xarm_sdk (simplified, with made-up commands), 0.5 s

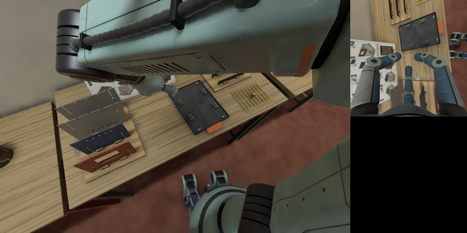R 335 193 280, 43 -42 -80, -79 26 -56, 32, tips 0 -27 147, 19 11 147, -19 11 147. Camera 41 202 615, 47 -6 -88, -12 -99 0
arm.set_servo_cartesian([335.0, 193.0, 279.7, -145.2, -12.7, -117.0])
arm.set_gripper_position(189)
arm.move_thumb(0.0, -26.7, 146.9)
arm.move_index(19.4, 11.3, 147.1)
arm.move_middle(-19.3, 11.3, 147.1)

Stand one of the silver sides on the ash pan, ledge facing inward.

arm.set_servo_cartesian([328.7, 241.6, 256.6, -159.6, 0.5, -150.9])
arm.set_gripper_position(148)
arm.move_thumb(0.0, -21.2, 146.4)
arm.move_index(18.3, 10.8, 146.9)
arm.move_middle(-18.3, 10.7, 146.9)
